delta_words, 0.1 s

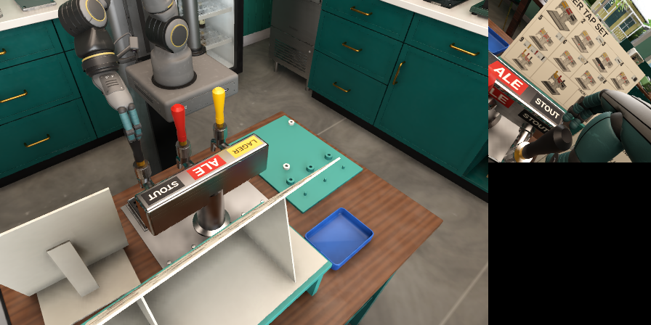R -223 431 527, 0 100 0, 50 0 -87, 43, tips 12 12 104, 20 67 105, 5 67 105. Base. Camera 747, 1 71 71, 100 -2 0

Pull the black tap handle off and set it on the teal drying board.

R right 1 down 16 open 1t500500500i500500500m500500500 B500500500
